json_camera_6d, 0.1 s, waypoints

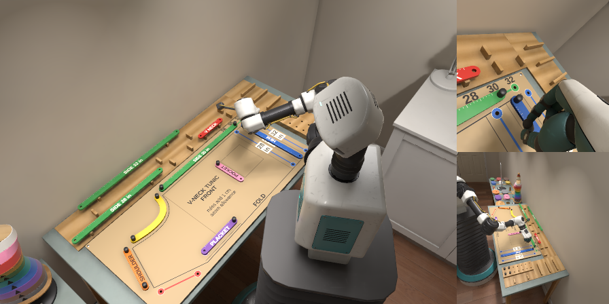R 72 -119 1669, 0 64 77, 23 -75 62, 3, tips 15 34 124, 16 60 126, 6 44 68, -10 42 60, -22 40 54. Base. Camera 1248, 0 -66 -75
{"arm": {"position": [0.072, -0.119, 1.669], "rotation": [-0.974, -0.173, 0.145, 0.226, -0.748, 0.624], "gripper": 0.003, "thumb": [0.015, 0.034, 0.124], "index": [0.016, 0.060, 0.126], "middle": [0.006, 0.044, 0.068], "ring": [-0.010, 0.042, 0.060], "little": [-0.022, 0.040, 0.054]}, "base": [0.000, 0.000, 0.000]}

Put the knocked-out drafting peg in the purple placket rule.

{"arm": {"position": [0.053, -0.137, 1.685], "rotation": [-0.999, -0.043, 0.032, 0.054, -0.767, 0.639], "gripper": 0.000, "thumb": [0.016, 0.040, 0.123], "index": [0.017, 0.054, 0.125], "middle": [0.006, 0.044, 0.068], "ring": [-0.011, 0.042, 0.059], "little": [-0.021, 0.040, 0.054]}, "base": [0.000, 0.000, 0.000]}
